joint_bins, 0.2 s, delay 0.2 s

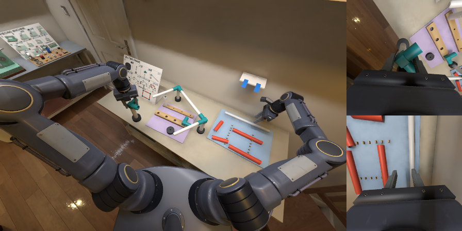R joints 57 66 66 49 -63 82 -79, 555 -512 115, 9 21 -97, 91 -41 0, 40. L joints 39 26 46 94 -40 73 42, 462 299 263, 0 0 -100, 42 -91 1, 50. Torso joints 570. Base. Camera 46 7 774, 58 7 -81, 11 -99 0

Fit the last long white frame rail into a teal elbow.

123 135 126 117 128 127 123 92 128 128 128 128 128 128 128 93 128 128 128 128
